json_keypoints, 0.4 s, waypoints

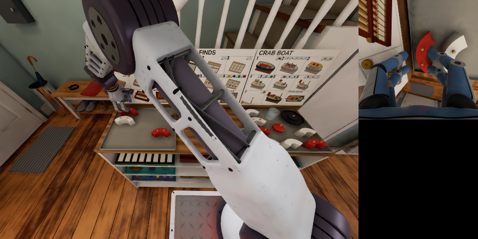R 813 510 76, 27 0 -96, -96 -1 -27, 41, tips 18 -28 147, 18 28 147, -18 28 146, -18 -29 147. Base. Camera 292 191 552, 66 1 -76, 2 -100 0
{"arm": {"points": [780.6, 510.9, 192.1, 841.7, 510.7, 84.5, 783.3, 510.2, 68.4], "thumb": [18.1, -28.2, 146.8], "index": [18.4, 28.4, 146.8], "middle": [-18.4, 28.1, 146.3], "ring": [-18.4, -28.7, 147.0]}, "base": [0.0, 0.0, 0.000]}

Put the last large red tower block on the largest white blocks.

{"arm": {"points": [781.9, 511.0, 155.8, 843.7, 511.8, 48.6, 785.8, 510.8, 32.1], "thumb": [18.1, -27.2, 146.8], "index": [18.4, 27.3, 146.9], "middle": [-18.4, 28.3, 146.3], "ring": [-18.4, -27.2, 147.0]}, "base": [0.0, -0.1, 0.000]}
